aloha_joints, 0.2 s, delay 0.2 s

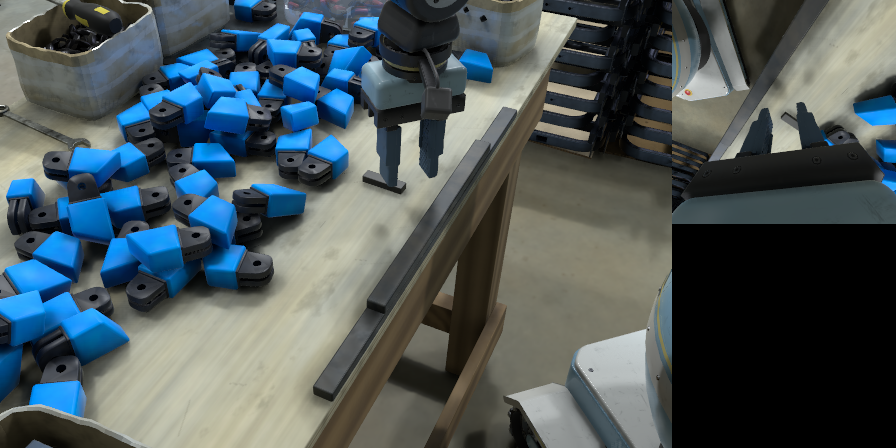R joints -75 33 14 119 -16 29 99, 193 553 53, 0 0 -100, -3 100 0, 36. Camera -424 818 541, 73 -21 -65, -30 -95 -2
[-1.314, 0.584, 0.244, 2.074, -0.280, 0.512, 1.736, 0.38]

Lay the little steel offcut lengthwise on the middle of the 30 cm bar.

[-1.143, 0.622, 0.388, 2.040, -0.432, 0.555, 1.243, 0.38]
